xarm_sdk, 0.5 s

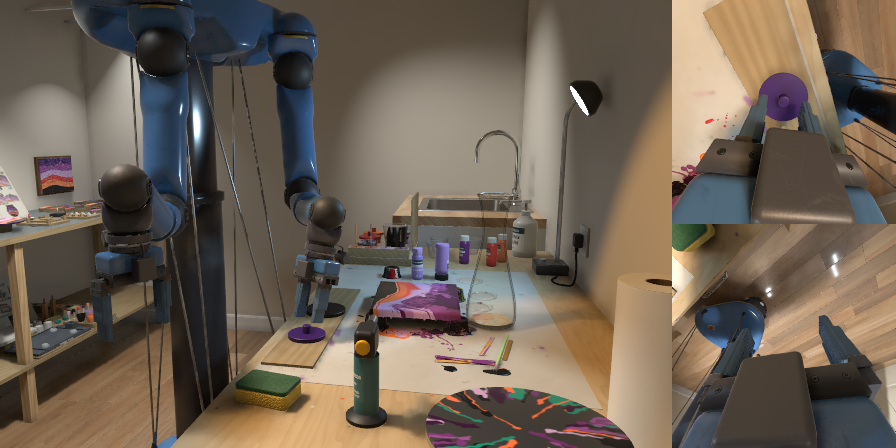R 363 -499 132, 0 0 -100, 1 -100 0, 94. L 413 -119 55, -4 -25 -97, -99 14 1, 46. Base. Camera 1138 -967 426, -60 78 -15, 79 61 -1
right.set_servo_cartesian([363.2, -498.9, 131.6, -179.9, -0.1, 0.3])
right.set_gripper_position(850)
left.set_servo_cartesian([412.6, -119.2, 54.8, 179.7, -14.7, -98.1])
left.set_gripper_position(413)
base.move(0.0, 0.0, 0.0)

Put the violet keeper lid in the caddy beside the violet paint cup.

right.set_servo_cartesian([363.2, -498.5, 131.8, -179.9, -0.2, 0.3])
left.set_servo_cartesian([411.5, -125.3, 30.8, 180.1, -14.9, -98.3])
left.set_gripper_position(215)
base.move(0.1, 0.2, 0.0)
